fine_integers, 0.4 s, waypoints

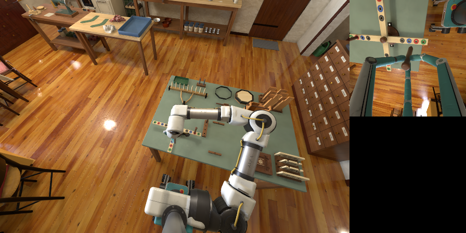R 387 103 1075, 19 14 -97, -84 54 -9, 9, tips 0 -12 198, 10 6 199, -7 5 199. Base. Camera 56 10 1908, 51 11 -86, 20 -98 0
38723,10280,107511,-14080,25436,410,857,0,-1178,19829,1022,589,19881,-711,461,19890,0,0,0

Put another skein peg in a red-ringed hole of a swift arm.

37990,10888,99277,-15173,24855,810,584,0,312,19267,-817,-752,18981,1090,-840,18990,-2,1,-2
